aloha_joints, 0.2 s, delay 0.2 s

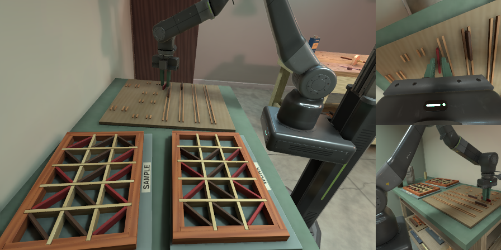R joints -1 49 71 0 60 -88, 642 -57 33, 0 0 -100, -100 2 0, 16. Torso joints 438. Camera 388 796 368, 13 -84 -53, -98 -20 8
[-0.015, 0.854, 1.235, -0.002, 1.051, -1.532, 0.14, 0.438]

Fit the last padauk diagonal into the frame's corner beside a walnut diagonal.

[-0.015, 0.854, 1.235, -0.002, 1.051, -1.533, 0.00, 0.438]
